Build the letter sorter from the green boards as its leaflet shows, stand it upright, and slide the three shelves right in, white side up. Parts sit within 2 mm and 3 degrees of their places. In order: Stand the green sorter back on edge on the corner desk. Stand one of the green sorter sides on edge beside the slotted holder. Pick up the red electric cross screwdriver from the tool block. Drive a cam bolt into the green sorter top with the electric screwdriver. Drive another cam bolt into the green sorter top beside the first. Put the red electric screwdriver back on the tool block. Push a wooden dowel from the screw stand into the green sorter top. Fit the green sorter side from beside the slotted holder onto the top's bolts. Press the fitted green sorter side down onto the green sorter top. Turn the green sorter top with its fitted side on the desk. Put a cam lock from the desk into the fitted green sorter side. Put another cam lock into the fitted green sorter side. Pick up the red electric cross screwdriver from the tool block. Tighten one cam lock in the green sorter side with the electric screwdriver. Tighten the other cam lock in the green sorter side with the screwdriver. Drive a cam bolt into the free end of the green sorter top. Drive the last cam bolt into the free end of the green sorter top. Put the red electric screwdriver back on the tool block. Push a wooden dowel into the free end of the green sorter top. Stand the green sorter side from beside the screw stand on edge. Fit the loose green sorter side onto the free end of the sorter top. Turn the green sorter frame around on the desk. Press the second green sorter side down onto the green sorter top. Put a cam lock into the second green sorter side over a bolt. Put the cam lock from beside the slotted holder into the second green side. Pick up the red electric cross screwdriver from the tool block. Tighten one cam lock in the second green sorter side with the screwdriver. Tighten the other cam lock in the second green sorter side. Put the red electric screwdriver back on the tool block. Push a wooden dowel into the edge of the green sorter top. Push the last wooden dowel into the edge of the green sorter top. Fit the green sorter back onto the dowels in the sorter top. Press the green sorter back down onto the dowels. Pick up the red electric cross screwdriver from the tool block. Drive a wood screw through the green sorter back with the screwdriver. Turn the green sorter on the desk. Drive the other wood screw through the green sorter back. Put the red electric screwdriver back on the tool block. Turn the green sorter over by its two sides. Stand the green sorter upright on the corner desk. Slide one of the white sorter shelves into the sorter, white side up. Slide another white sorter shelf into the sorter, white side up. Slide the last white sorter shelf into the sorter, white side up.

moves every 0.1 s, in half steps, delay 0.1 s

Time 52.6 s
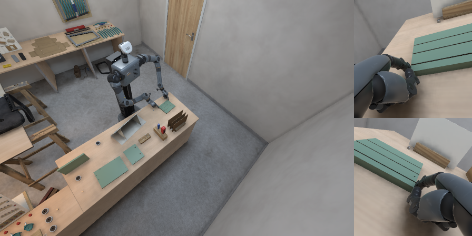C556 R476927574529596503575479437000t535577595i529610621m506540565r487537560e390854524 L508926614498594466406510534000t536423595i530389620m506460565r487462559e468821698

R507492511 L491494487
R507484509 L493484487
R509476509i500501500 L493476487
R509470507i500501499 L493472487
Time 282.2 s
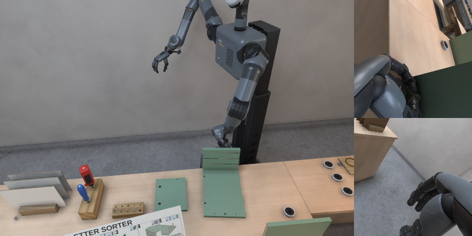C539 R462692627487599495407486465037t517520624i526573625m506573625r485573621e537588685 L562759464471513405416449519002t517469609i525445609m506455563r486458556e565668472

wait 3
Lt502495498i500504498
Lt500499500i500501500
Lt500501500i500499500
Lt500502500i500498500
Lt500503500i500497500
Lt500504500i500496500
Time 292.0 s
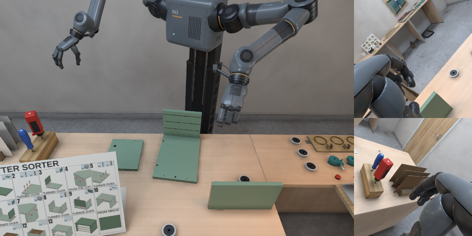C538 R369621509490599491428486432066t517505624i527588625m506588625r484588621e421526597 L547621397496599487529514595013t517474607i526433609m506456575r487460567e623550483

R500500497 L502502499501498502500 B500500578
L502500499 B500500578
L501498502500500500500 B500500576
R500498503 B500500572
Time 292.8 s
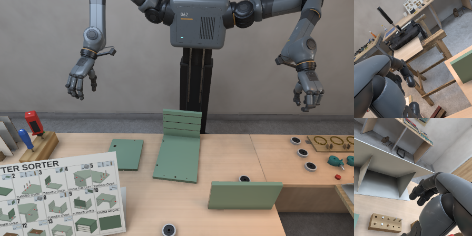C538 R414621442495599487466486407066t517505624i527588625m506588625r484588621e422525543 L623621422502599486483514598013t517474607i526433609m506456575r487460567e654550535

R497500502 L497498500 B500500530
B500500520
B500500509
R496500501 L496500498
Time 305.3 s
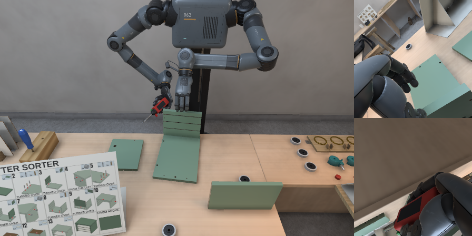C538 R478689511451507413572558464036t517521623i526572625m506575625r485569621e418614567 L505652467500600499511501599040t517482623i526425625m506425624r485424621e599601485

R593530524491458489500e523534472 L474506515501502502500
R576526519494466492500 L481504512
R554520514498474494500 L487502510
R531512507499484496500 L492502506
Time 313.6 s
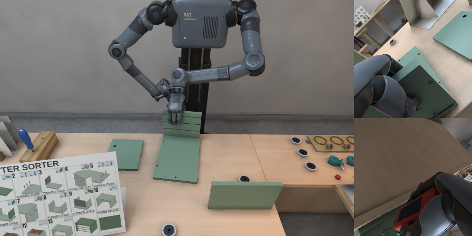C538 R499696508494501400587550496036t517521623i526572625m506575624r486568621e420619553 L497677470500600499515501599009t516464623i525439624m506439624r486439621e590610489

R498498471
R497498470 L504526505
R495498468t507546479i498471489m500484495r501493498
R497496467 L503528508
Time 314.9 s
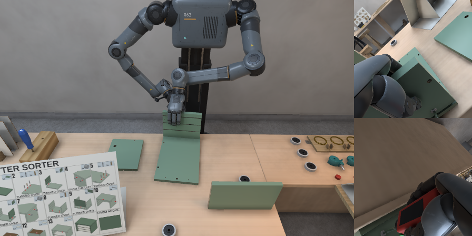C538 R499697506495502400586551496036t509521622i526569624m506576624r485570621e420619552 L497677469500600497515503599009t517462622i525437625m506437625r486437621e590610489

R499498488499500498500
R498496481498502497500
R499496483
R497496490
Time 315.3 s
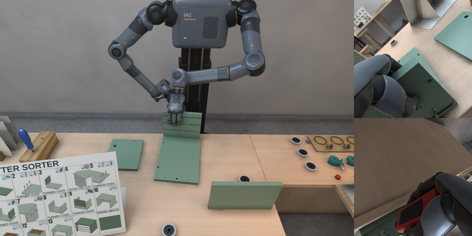C538 R499697506494501400586551496036t511521622i526570624m506576624r485569621e420619553 L497677469500600498515502599009t517462622i525437624m506437625r486438621e590610489

R499498498
R501496512498500497500
R503496530
R503494543 L504528512
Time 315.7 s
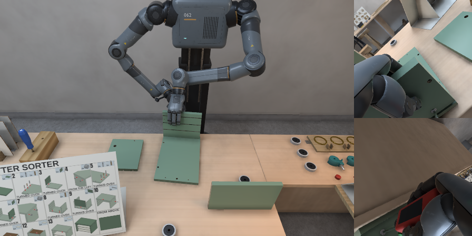C538 R499696507494501400586550495036t513521623i526570624m506576624r486568621e421619553 L497677469500600498515502599009t516462622i525437624m506437624r486438621e590610489

R504494540 L504526512
R502496529
R502498516t508547479 L503526510
hold
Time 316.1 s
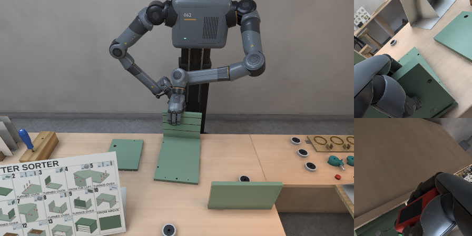C538 R500695516494500400587550495036t513521623i526570624m506576624r486568621e421620557 L497677469500600498515502599009t516462622i525437624m506437625r486438621e590610489

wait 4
R500500500
Rt508546480
R498498501
hold
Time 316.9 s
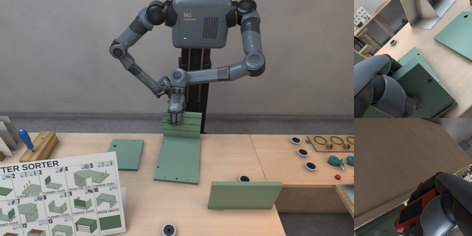C538 R500695516494500400587550495036t512521623i526570624m506576624r486568621e421620557 L497677469500600498515502599009t516462622i525437624m506437625r486438621e590610489

hold
R516502495
R537504492500502500500
R560504486
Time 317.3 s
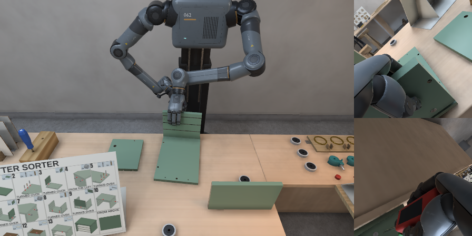C538 R502695516494500400586550495036t512521623i526570624m506576624r486568621e422620558 L497677469500600498515502599009t516462622i525437624m506437625r486438621e590610489

R578504482497504500500t507546480
R582504482497504500500
R576504484497504500500
R557504486
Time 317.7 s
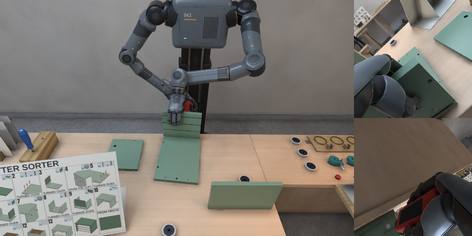C538 R521697512490497401586550490036t511521622i526570624m506576624r485569621e435632560 L497677469500600498515502599009t516462622i525437624m506437625r486438621e590610489

R537502492
R516500495
hold
hold
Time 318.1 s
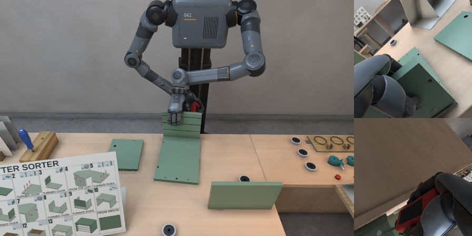C538 R526697511490497401586550490036t511521622i526570624m506576624r485569621e439635560 L497677469500600498515502599009t516462622i525437624m506437625r486438621e590610489

hold
L501508504502500499500t503476490i499515495m500508497r500504499
L503512508504500499500t500501500i500501500m500501500r500501500
L502510506i500499500m500499500r500499500
L505504506t500501500i500498500m500498500r500498500
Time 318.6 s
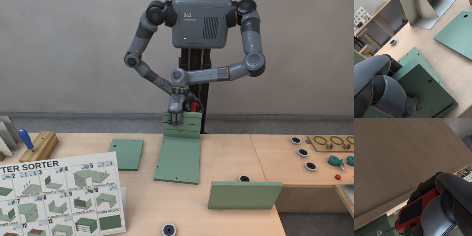C538 R526697511490498400586550490036t511521622i526570624m506576624r485569621e439635560 L497677469500600499515501599011t516464623i525437625m506437625r486437622e590610489

L515500503t500501500i500498500m500498500r500498500
L527498499t500502500i500498500m500498500r500498500
L540498496t500511500i501494500m500494500r499494499
L552500495t500510500m500494499
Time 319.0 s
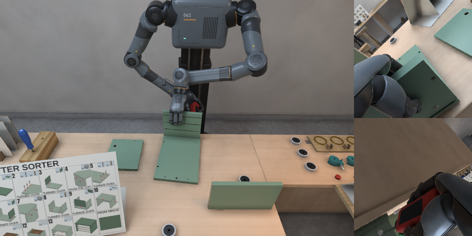C538 R526697511490498401586550490036t511521622i526570624m506576624r485569621e439634560 L502677469500600500515500599017t516466623i525433625m506433625r486434622e596610489

L556502494i500497500m500497500r500497499e551484501
L555502492t500502501i500501500m500501500
L554500491i500503500r500501500
L553500494m500502500
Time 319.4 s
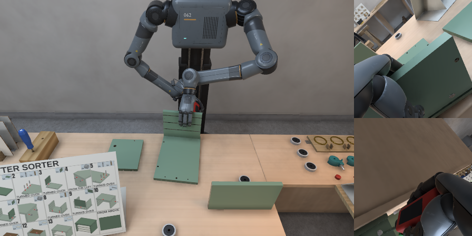C538 R526697511490498400586550490036t511521622i526570624m506576624r485569621e439634560 L514677468500600500515500599029t516475623i526429625m506430625r485430621e608607490

R501500502 L545500495
L532502495e525486503
L516502498
hold
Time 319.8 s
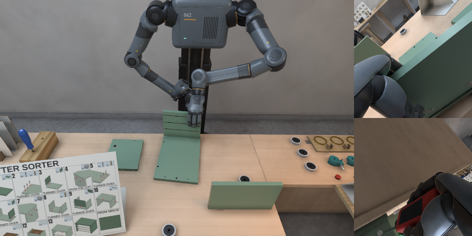C538 R526697511490498400586550490036t511521622i526570624m506576624r485569621e439634560 L523677467500600500515500599027t516475624i525431625m506431625r485430621e614604491

hold
hold
Lt500497500i500504500m500503500r500502500
Lt500494500i499506500m500505500r500505500
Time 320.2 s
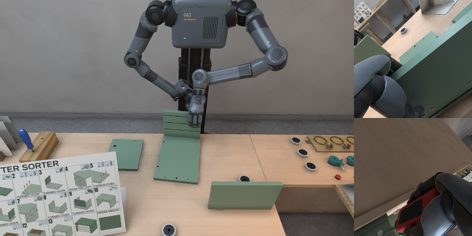C538 R526697511490498400586550490036t511521622i526570624m506576624r485569621e439634560 L523677467500600500515500599027t516475624i525431625m506431625r485431621e614604491

Li499506500m500505500
Lt500495500i500501500m500506500r500505500
Lt500495499m500500499r500505500
Lt500495499i500499499m500499499r500505500
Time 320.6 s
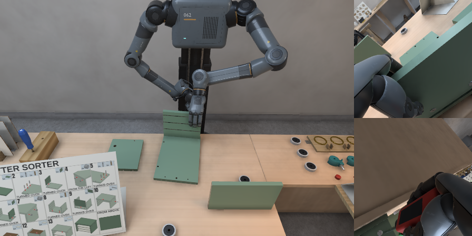C538 R526697511490498400586550490036t511521622i526570624m506576624r485569621e439634560 L522677466500600500515500599017t516469624i525435625m506435625r486435621e614604491

Lt500495500r500500499
Lr500500499
L501506502t502485494i499511497m500505498r500503499
L500510500t505469484i498521493m500511496r500505499
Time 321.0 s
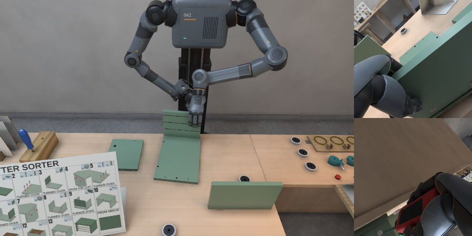C538 R526697511490498400586550490036t511521622i526570624m506576624r485569621e439634560 L523677467500600500515500599012t516464623i525435624m506435624r486436621e614604491

L500514500t507458473i498528488m500515494r501507498
L501518502m500513495r501507498
L501520502t508459474m500513495
L501522502
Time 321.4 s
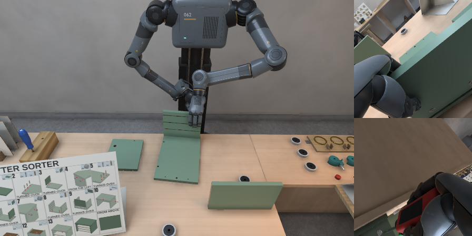C538 R526697511490497401586550490036t511521622i526570624m506576624r485569621e439634560 L522678467500600499515501599009t516462622i525437624m506437623r486437621e614605492

L503524500i498527488
hold
L503524500
L503526500
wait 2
Rt507546480
hold
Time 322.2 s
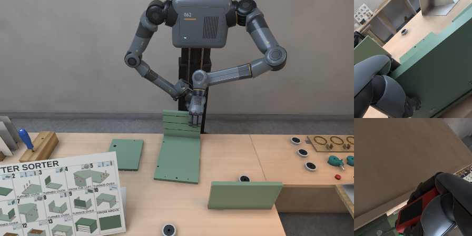C538 R526697511490497401586550490036t511521622i526570624m506576624r485569621e439634560 L522678467500600498515502599009t516462622i525437624m506437623r486437621e614605492

hold
L503524500
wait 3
L501526502
hold
hold
R498500484503502500500
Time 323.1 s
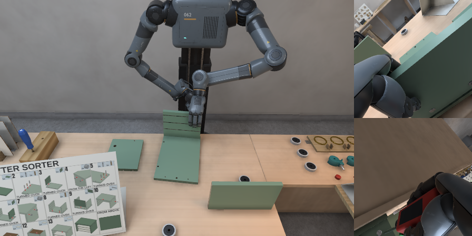C538 R526697511490497401586550490036t510521622i526570624m506576624r485569621e439634560 L522678467500600498515502599009t516462622i525437624m506437623r486437621e614605492

R498500471506504501500
R497500470506502501500
R497500477
R496498485
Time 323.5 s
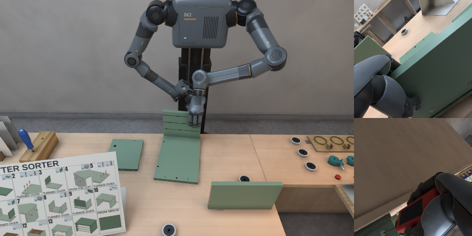C538 R526697507489500401586551490036t510521622i526570624m506576624r485569621e439634559 L522678467500600498515502599009t516462622i525437624m506437623r486437621e614605492

hold
R499500496
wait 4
R499500496
hold
hold
hold
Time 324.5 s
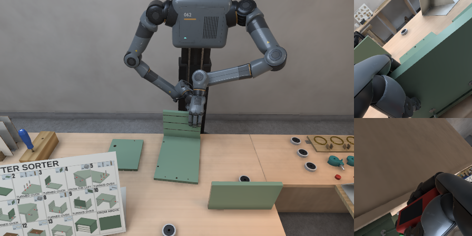C538 R526697505489500401586551490036t510521622i526570624m506576624r485569621e439634558 L522678467500600498515502599009t516462622i525437624m506437623r486437621e614605492

R498502497
R496502495
R497502492
R498502491
R499500488t509546480
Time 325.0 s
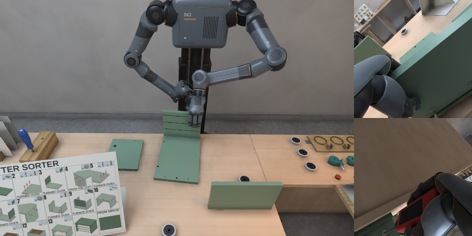C538 R525698505489500401586551491036t510521622i526570624m506576624r485569621e439634558 L522678467500600498515502599009t516462622i525437624m506437623r486437621e614605492

R499500488
R498500497
hold
hold
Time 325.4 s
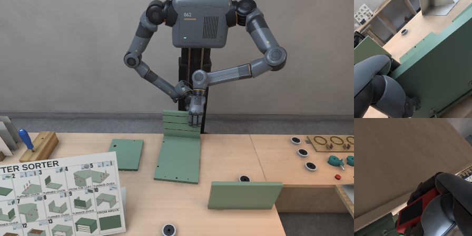C538 R525698505489500401586551490036t510521622i526570624m506576624r485569621e439634558 L522678467500600498515502599009t516462622i525437624m506437623r486437621e614605492

hold
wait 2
R501500494
R500500490
R498500484
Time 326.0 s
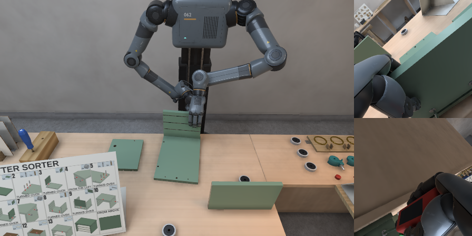C538 R525698505489500401586551490036t510521622i526570624m506576624r485569621e439634558 L522678467500600498515502599009t516462622i525437624m506437623r486437621e614605492

R496500478
R495500474
R495500471 L501526502
R495500471
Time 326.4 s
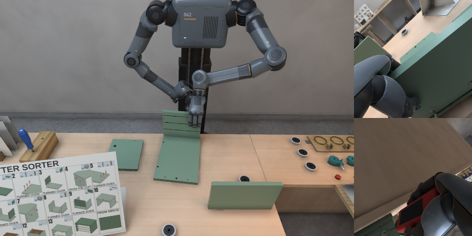C538 R525698504489500401586551491035t510521622i526570624m506576624r485569621e439634558 L522678466500600498515502599009t516462622i525436624m506436624r486437621e614605492

R493498472 L502528506
R493498472t512546480
R494500469
R493500472 L505530509
